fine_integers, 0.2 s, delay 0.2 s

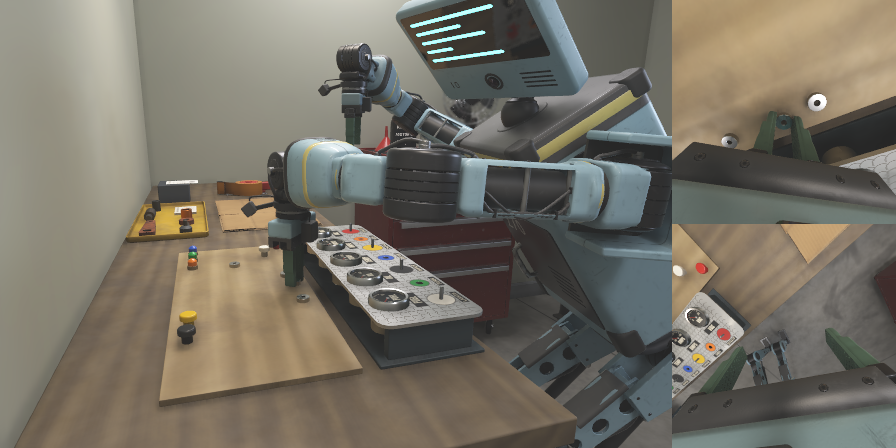R 448 -324 1077, 0 0 -100, -22 -98 0, 110. L 591 68 843, 0 0 -100, -40 -92 0, 22. Base. Camera 544 912 1152, -4 -97 -24, -100 4 0
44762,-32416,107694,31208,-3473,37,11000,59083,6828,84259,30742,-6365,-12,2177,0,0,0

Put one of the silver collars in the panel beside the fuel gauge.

44759,-32413,107695,31209,-3472,38,11000,58894,6993,86268,30742,-6375,-9,0,0,-5,0
